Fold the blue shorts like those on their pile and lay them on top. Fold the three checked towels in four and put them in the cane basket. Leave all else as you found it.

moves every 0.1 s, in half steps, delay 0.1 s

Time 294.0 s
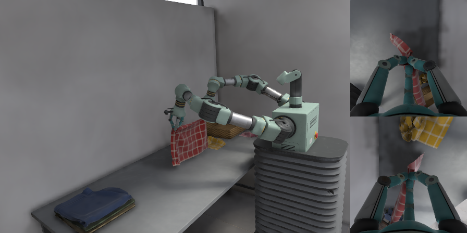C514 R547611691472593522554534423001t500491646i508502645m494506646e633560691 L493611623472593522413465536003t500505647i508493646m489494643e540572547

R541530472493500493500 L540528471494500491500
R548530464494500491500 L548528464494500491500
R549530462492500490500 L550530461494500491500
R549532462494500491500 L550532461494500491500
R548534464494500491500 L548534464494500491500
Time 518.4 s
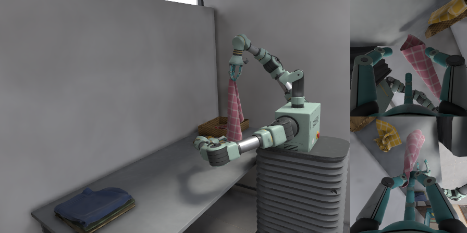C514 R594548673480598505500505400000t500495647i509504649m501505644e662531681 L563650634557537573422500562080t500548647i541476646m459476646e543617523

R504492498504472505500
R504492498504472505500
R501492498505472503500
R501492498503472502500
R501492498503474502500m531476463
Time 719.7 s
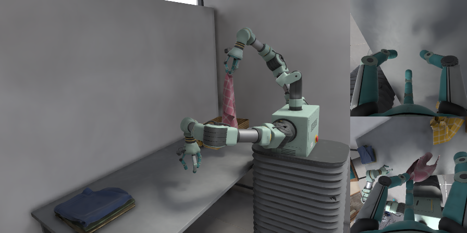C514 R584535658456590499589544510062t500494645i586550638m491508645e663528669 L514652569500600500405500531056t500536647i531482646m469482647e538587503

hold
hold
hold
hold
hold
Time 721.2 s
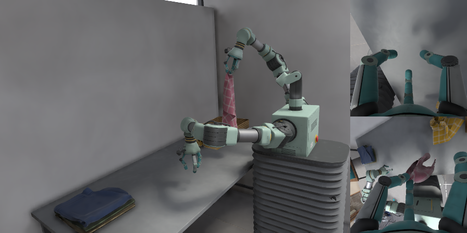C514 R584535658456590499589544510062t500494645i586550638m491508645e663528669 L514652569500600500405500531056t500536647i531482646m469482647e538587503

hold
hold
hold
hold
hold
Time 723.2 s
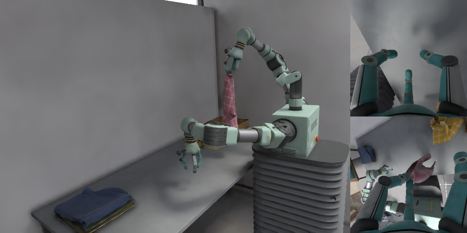C514 R584535658456590499589544510062t500494645i586550638m491508645e663528669 L514652569500600500405500531056t500536647i531482646m469482647e538587503

hold
hold
hold
hold
hold
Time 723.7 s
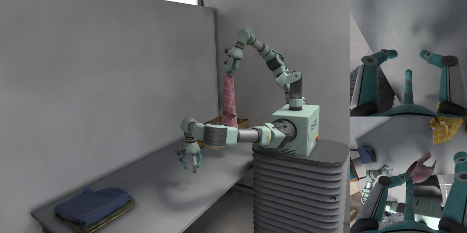C514 R584535658456590499589544510062t500494645i586550638m491508645e663528669 L514652569500600500405500531056t500536647i531482646m469482647e538587503

hold
hold
hold
hold
hold
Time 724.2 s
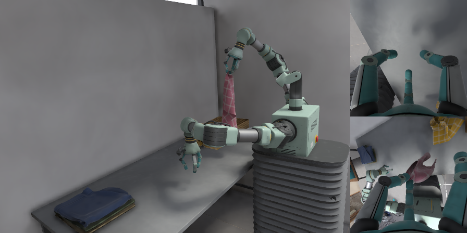C514 R584535658456590499589544510062t500494645i586550638m491508645e663528669 L514652569500600500405500531056t500536647i531482646m469482647e538587503

hold
hold
hold
hold
hold
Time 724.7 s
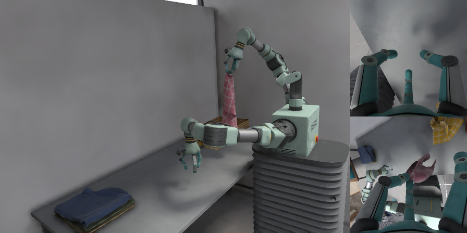C514 R584535658456590499589544510062t500494645i586550638m491508645e663528669 L514652569500600500405500531056t500536647i531482646m469482647e538587503

hold
hold
hold
hold
hold
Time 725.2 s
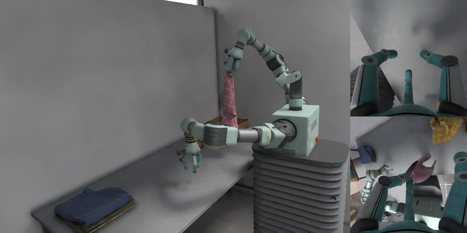C514 R584535658456590499589544510062t500494645i586550638m491508645e663528669 L514652569500600500405500531056t500536647i531482646m469482647e538587503

hold
hold
hold
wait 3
R504498500500498500500 L505496503t500502500i502499500m498499500
R504498500503496499500 L506494506503502499500
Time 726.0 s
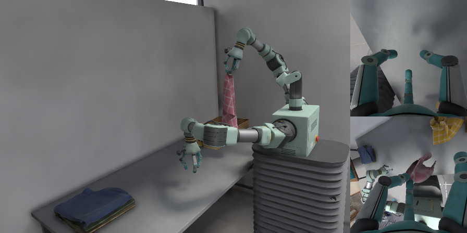C514 R584535658456590499589544511062t500494645i586550638m491508645e663528669 L514652569500600500405500531057t500536647i532482646m469482647e538587503

R506500499503494499500 L508492510504502498500i501499500
R506500499504490500500 L510492511505504496500
R507502497506488499500 L510490514506504494500
R507502500506486499500 L511490516509506494500
R507502500507484497500 L512488519510506492500
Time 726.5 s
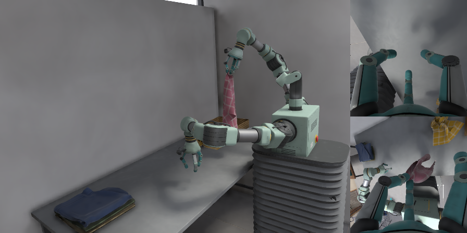C514 R584536658456590499588543518062t500494645i586550638m491508645e663528669 L515651572503600503406502534060t500538647i533481646m467481647e538587504

R508502498508482498500 L513488520511506490500
R508504498508480498500 L516486524511508490500
R509504496510478499500 L516484527513508491500
R508504498511476497500 L519484531514510490500
R510504499511474497500 L520484532516510489500
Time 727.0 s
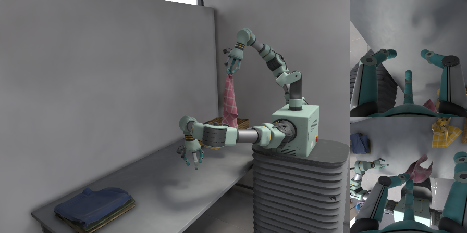C514 R585537658458591499586540533062t500494645i586550638m491508645e663528669 L518649577510599511408505539060t500538647i533481646m467481647e537587505

R509506496512474496500 L519484533516510486500
R509506496512472496500 L519484533517510487500
R509506496512472496500 L521484534516510486500
R509506496511472497500 L521486534517510487500
R509506496511472497500 L520486536516510486500
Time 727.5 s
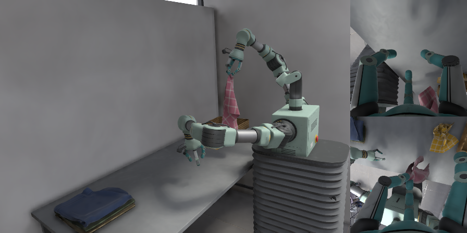C514 R586538657461592499579534552062t500494645i586550638m491508645e663528669 L522647584520596521412509546060t500538647i533481646m467481647e536589506

R511506497511472497500 L520486536517510487500
R511506497514472497500 L520488536516510486500
R509506496514472497500 L520488536517510487500
R509504496514472497500 L520490536516510486500
R509504496511474497500 L520490536517510487500
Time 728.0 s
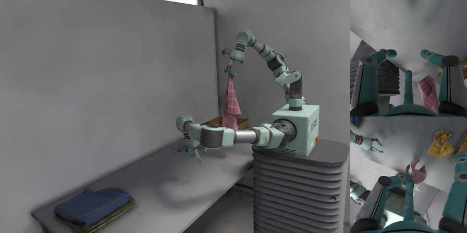C514 R587540656463593499567527569062t500494645i586550638m491508645e664528669 L525645591531590530416511553060t500538647i533481646m467481647e535590509

R509504496511472497500 L518492535517510487500
R509506496511472497500 L520494536517510487500
R509506496512472496500 L520496536515510488500
R509506496512472496500 L520496536515510488500
R509504496511472497500 L520496536517510487500
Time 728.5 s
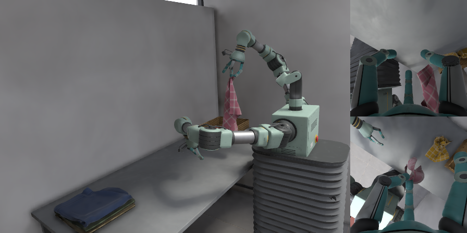C514 R588541656465594500553520582062t500494645i586550638m491508645e664528669 L529644599541584536421512561060t500538647i533481646m467481647e533593513

R509504496511472497500 L520498536517508487500
R509504496511472497500 L519498538519506488500
R509504496511472497500 L519498538517506487500e492516521
R508506495509472496500 L519498538517506487500e491514525
R508504495508470498500 L519498538518508486500
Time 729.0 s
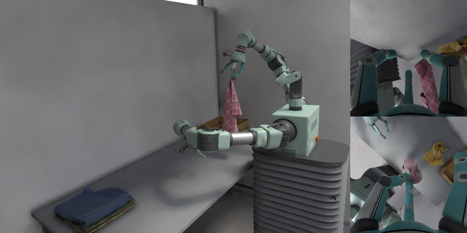C514 R589543655467595500536512592062t500494645i586550638m490508645e665528669 L533643607550575544426511566060t500538647i533481646m467481647e531596516

R509506496508470498500 L519500538518508486500
R509504496508470498500 L519498538520508487500
R509504496509472496500 L519498538519506488500
R509504496509472496500 L521498539519506488500
R508504495511472497500 L521500539517506487500
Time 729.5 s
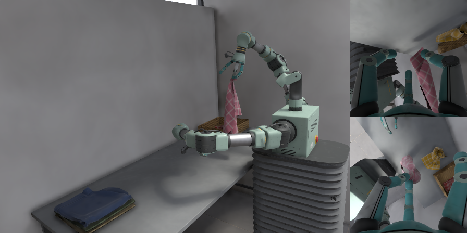C514 R590544654470595500517506598062t500494645i586550638m490507645e665528669 L536643614559564550430509571060t500538647i533481646m467481647e530601520

R510504495511470497500 L518500539517506487500
R509504496511470497500 L518500539517506487500
R509504496508470498500 L518500539517506487500
R509504496508472498500 L519498540517506487500
R509504496508472498500 L519498540517508487500
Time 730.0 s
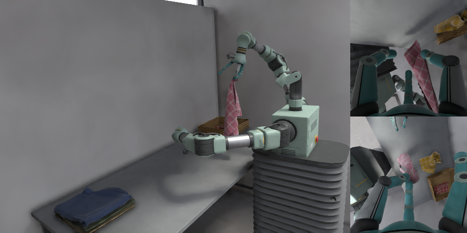C514 R592545653471596500496499600062t500494645i586550638m490507645e665528669 L539644622567552554434506575060t500538647i533481646m467481647e528606526

R509504496509472496500 L518498539517506487500
R508504495509474496500 L517500537517506487500
R508504495508476498500 L515500533516504489500
R508502495508478498500 L515500528514504490500
R508502498506482499500 L513498525511504493500
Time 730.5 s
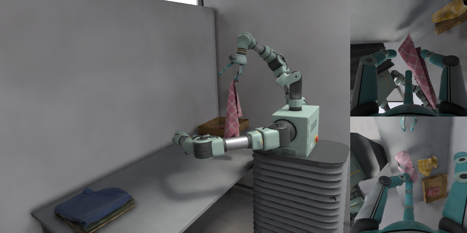C514 R592547652473596501478493597062t500494645i586550638m490507646e665528669 L542644630573539556438503578060t500538647i533481646m467481647e528612532

R508502498506484499500 L513496525511504493500
R506502499504486498500 L512498522509504494500
R506500499503486499500 L510498518509504494500
R506500499503490499500 L508498514
R506500499503492499500 L507498511505502496500
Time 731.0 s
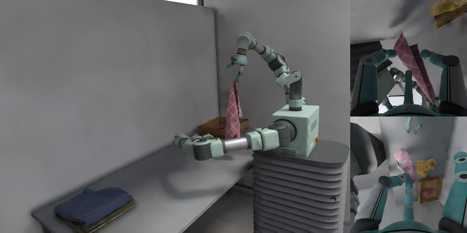C514 R593547652474597501468490594062t500494645i586550638m490507646e665528669 L544643634576532556440501580060t500538647i533481646m467481647e528615537

hold
hold
hold
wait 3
R504498498502498501500 L505498503501502503500
R500498496502496501500 L507498504501504503500
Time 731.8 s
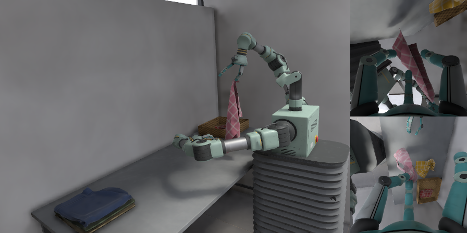C514 R593547652474597502467489594062t500494645i586550638m490507646e665528669 L544644635577531556441500580060t500538647i533481646m467481647e528616537

R501498491502492501500 L509496508501510503500
R500498488502490501500 L510496511499514502500
R500498486502488501500 L512496515498518503500
R499498483503488499500 L513496517498520503500
R498498480503486499500 L514496518500520504500
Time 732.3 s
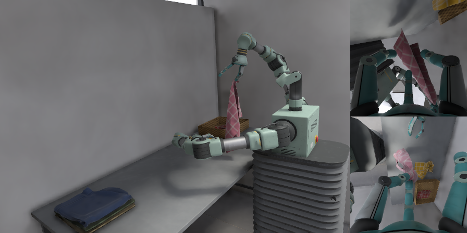C514 R592547650474596501460488591062t500494645i586550638m490507646e665528668 L546643637581532549448500586060t500538647i533481646m467481647e527615544

R498498477503486499500 L515496517500522504500
R498496477502484501500 L515496517500522504500
R498498477502484501500 L515496517499524506500
R497498479502484501500 L516496520497522505500
R497498479504484500500 L516496520497522505500
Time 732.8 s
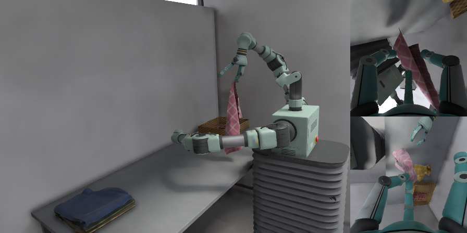C514 R591547645474596500451486586062t500494645i586550638m490507646e663527667 L548643640587535536462499593060t500538647i533481646m467481647e528613556

R497498479504484500500 L517496518498522503500
R498496477504484500500 L515496517500524504500
R498498477503484499500 L515496517500524504500
R498498477503484499500 L517496518500524504500
R498498480503484499500 L517496518500522504500
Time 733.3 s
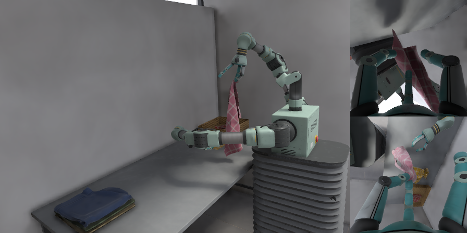C514 R590547641474597500442484580062t500494645i586550638m490507646e661527664 L551643643590538521478499597060t500538647i533481646m467481647e531611569

R498498480503486502500 L517494518500522504500
R498498480503486502500 L515496517498520503500
R497498482502488501500 L515496514498518503500
R500498486503490499500 L513496510498514503500
R499498490 L510496506
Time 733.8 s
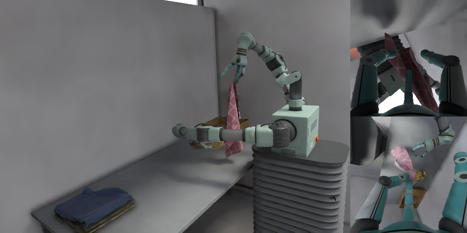C514 R589547637474596499435483574062t500494645i586550638m490507646e659527663 L553643647591540508491500600060t500538647i533481646m467481647e536609582

R503498492500496500500 L508496503499506502500
hold
hold
hold
hold
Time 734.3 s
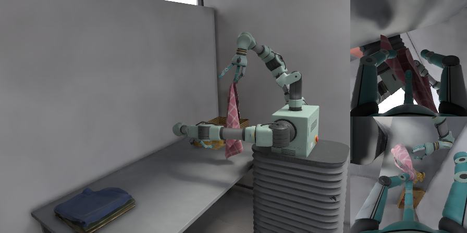C514 R589547637474597499433483572062t500494645i586550638m490507646e659527662 L554643647591541506494500600060t500538647i533481646m467481647e537609584

hold
hold
hold
L506498494
hold
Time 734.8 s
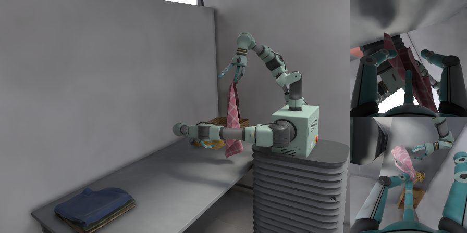C514 R589547636474597499433483572062t500494645i586550638m490507646e659527662 L554643647591541506494500600060t500538647i533481646m467481647e537609584

L506498494
hold
L507498497
hold
hold
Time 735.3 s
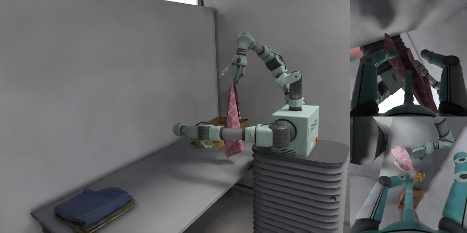C514 R589547636474597499433483572062t500494645i586550638m490507646e659527662 L554643647591541506494500600060t500538647i533481646m467481647e537609583

hold
hold
hold
hold
hold
hold
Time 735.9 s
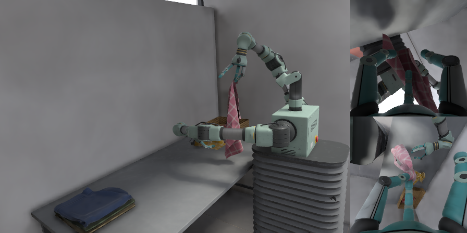C514 R589547636474597499433483572062t500494645i586550638m490507646e659527662 L554643647591541506494500600060t500538647i533481646m467481647e537609583

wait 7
L509498496t500497500i497502500m504502499
L514498497t500489497i487508496m514508495
L524498496t500496499i495503499m505503499
L530500497t500501501i502499501m498499501
L535500496502502501500
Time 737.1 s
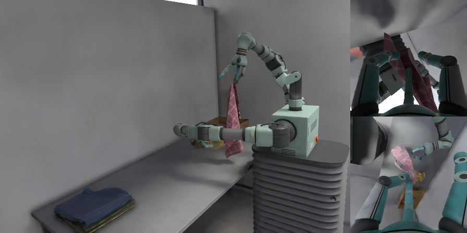C514 R589547637474597499433483572062t500494645i586550638m490507646e659527662 L556643647591541506494500600044t500531645i525485645m475486645e536609581

L540500497
L543500496e493500489
L543500496500502500500
L543500496
R503498499 L543500496
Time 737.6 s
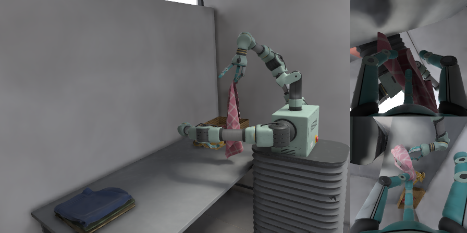C514 R589547636474597499433483572062t500494645i586550638m490507646e659526663 L563644646591541505495499600054t500535647i530483647m470483646e534609578

L543502496500502500500
L543500496
L543500496
L542500498500502500500
L540498497
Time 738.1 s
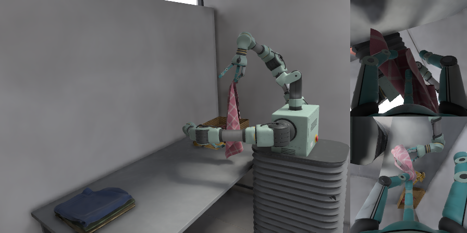C514 R589547637474597499433483572062t500494645i586550638m490507646e659526663 L571645646591541504496500600054t500535647i530483647m470483646e533610575

L537498497
L530498497
L523500498
hold
hold
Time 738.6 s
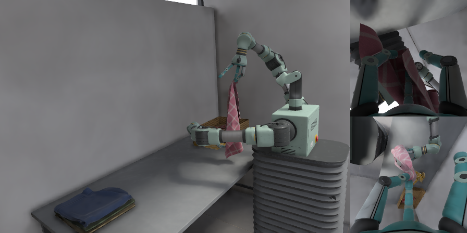C514 R589547637474597499433483572062t500494645i586550638m490507646e659526663 L577645645591541503497500600054t500535647i530483647m470483646e533611574

hold
hold
hold
hold
L502498501
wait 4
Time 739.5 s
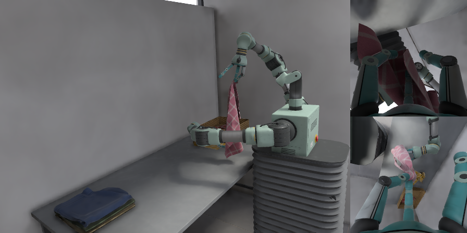C514 R589547637474597499433483572062t500494645i586550638m490507646e659526663 L577645646591541503497500600054t500535647i530483647m470483646e533611574

Lt500494500i496502500m504502500
hold
Lt500494500i496503500m504502500
Lt500494500i496503500m504502500
Lt500494500i496503500m504502500
Lt500494500i495502500m504502500
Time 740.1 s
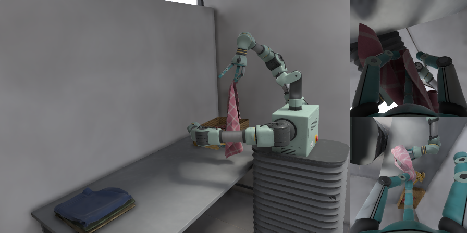C514 R589547637474597499433483572062t500494645i586550638m490507646e659526663 L577645646591541503497500600038t500525647i525486647m476486646e533611574

Lt500494500i495502500m504502500
Lt500494500i495502500m504502500
Lt500494500i496503500m504503500
Lt500494500i496503500m504503500
Lt500494500i496503500m504503500
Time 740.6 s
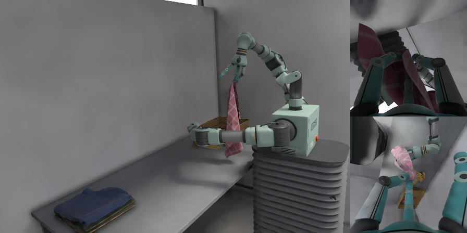C514 R589547637474597499433483572062t500494645i586550638m490507646e659526663 L577645646591541503497500600023t500516647i518490647m482489646e533611574

Lt500494500i495503500m504502500
Lt500494500i495502500m504502500
Lt500494500i495503500m504502500
Lt500494500i495503500m504502500
Lt500494500i495503500m504503500
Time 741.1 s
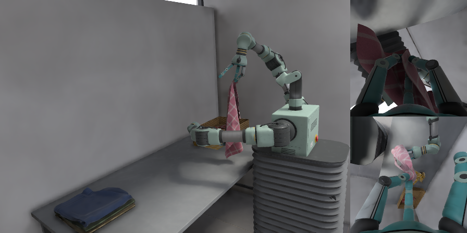C514 R589547637474597499433483572062t500494645i586550638m490507646e659526663 L577645646591541503497500600007t500506647i511494647m487492647e533611574

Lt500494499i495503499m504503500
Li494504499m505503500
Lt500497498i493505498m506504499
Li497503498m506504499
hold
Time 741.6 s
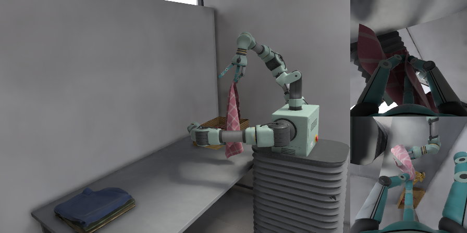C514 R589547637474597499433483572062t500494645i586550638m490507646e659526663 L577645646591541503497500600004t500506648i510494649m490494648e533611574

Lt500483491i481512487m518511488
Lt500471481i467520472m531519472
Lt500464471i459525457m539524458
Li461526458m538524459
Li467527462m536523461
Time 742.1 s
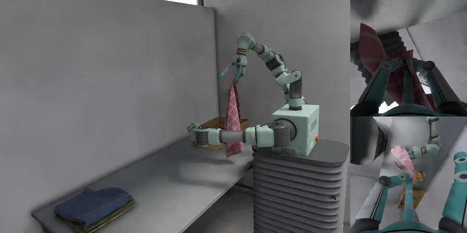C514 R589547636474597499433483572062t500494645i586550638m490507646e659526663 L577645645591541503497499600000t500503647i501491645m494495646e533611574

hold
hold
Lt500467473
hold
hold
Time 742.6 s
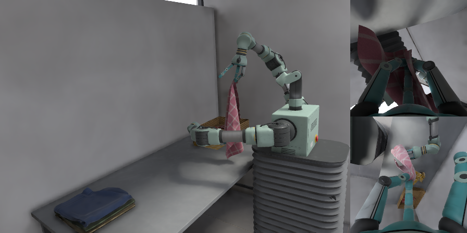C514 R589547637474597499433483572062t500494645i586550638m490507646e659526663 L577645646591541503497500600000t500503647i502491645m493495646e533611574

hold
hold
hold
hold
hold
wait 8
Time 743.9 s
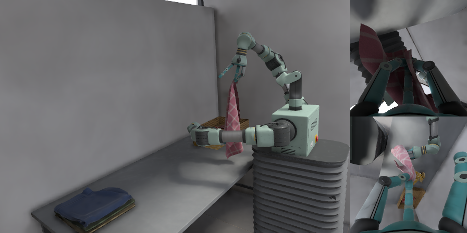C514 R589547637474597499433483572062t500494645i586550638m490507646e659526663 L577645646591541503497500600000t500503647i502491645m493495646e533611574

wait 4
R504500500 L498494496
R505502503 L492492495501498503500
R507506507 L484490492500494504500
R508508510 L479488492497492508500
R510512511498498499500 L474486489497490508500
R511516512 L469482485498490511500
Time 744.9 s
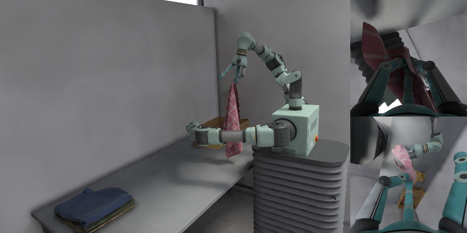C514 R589549638474597499433483572062t500494645i586550638m490507646e660527665 L574643644590544506493500600000t500503647i502491645m493495646e532609572

R512518515496498500500 L464480482500488512500
R511520516 L459478479499486513500
R510524518496498500500 L457474475498482515500
R512528519 L453472470497482517500
R512530519496498500500 L452470468497480517500
